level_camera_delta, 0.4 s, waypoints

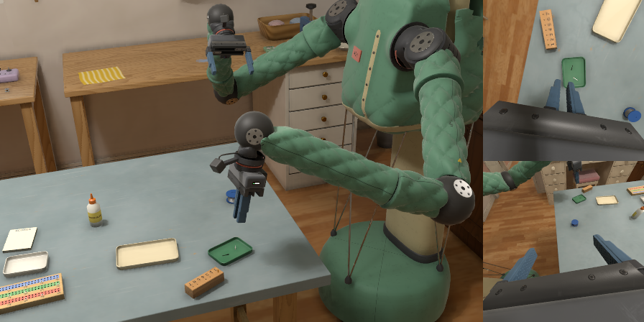R -49 570 1707, 18 59 -79, -94 -12 -30, 110. L -32 733 1137, -19 97 -13, -36 5 93, 13. Camera 856, -2 46 89, 100 4 0

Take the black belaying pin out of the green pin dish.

R501499501500500500500 L465569504515505478500
